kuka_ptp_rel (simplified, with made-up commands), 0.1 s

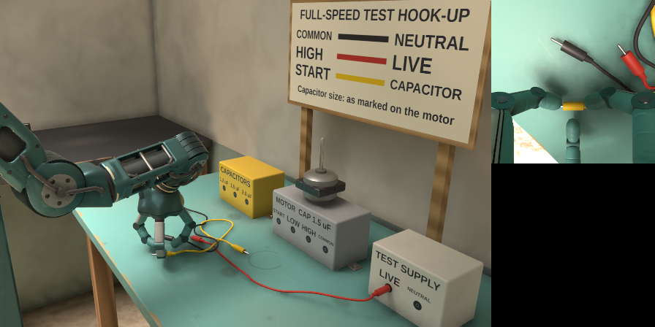R joints -100 27 69 39 -108 78, -61 403 852, 0 -1 -100, 86 52 0, 32, tips 0 -25 136, 21 12 136, -21 12 136. Torso joints 744. Base. Camera 761 88 1341, -80 51 -32, 54 84 0

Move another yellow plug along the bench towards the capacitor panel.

PTP_REL {A1 -0.02, A2 -0.03, A3 -0.82, A4 -0.15, A5 0.68, A6 -0.54}
GRIP(32.6)
